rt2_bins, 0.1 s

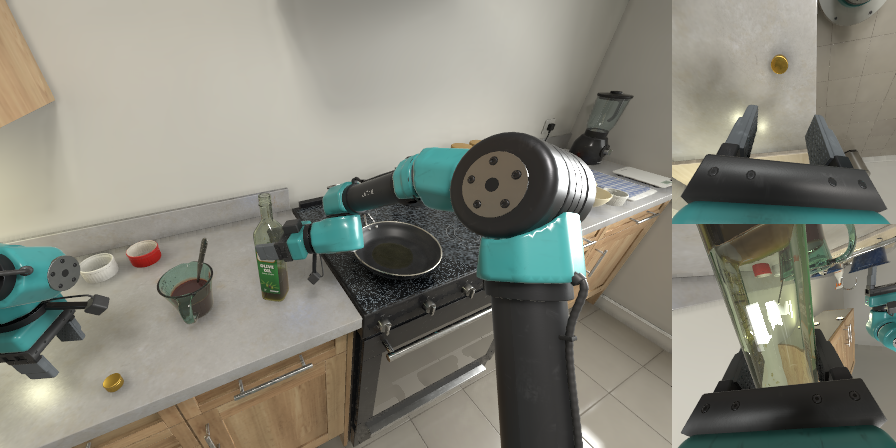R 625 45 188, 33 91 -25, -93 35 7, 62. L 438 418 135, 0 0 -100, -100 9 0, 60. Camera 58 -16 601, 82 -15 -55, -18 -98 0

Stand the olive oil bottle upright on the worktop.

0 128 131 121 128 126 129 115 128 128 128 128 128 128 92
